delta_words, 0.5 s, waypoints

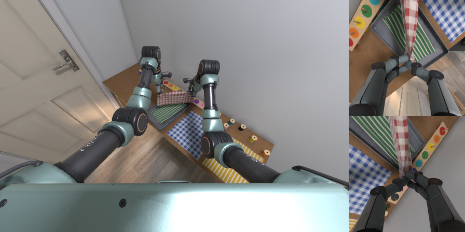R 106 515 526, -17 92 35, 0 -36 93, 0, tips 0 -5 143, 12 4 144, -12 6 145. L -87 515 526, 6 100 3, 0 3 -100, 0, tips 0 5 142, 12 -5 144, -12 -4 144. Base. Head 0 56. Camera 696, 0 83 56, 100 0 0

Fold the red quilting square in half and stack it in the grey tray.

R left 45 up 1 away 53 tipaway 9 ccw 15 tipright 2t500517490i500488494m500487493 L left 38 up 1 near 1 tipnear 1 ccw 16 tipleft 1t500485491i500513493m500512494 B500500500
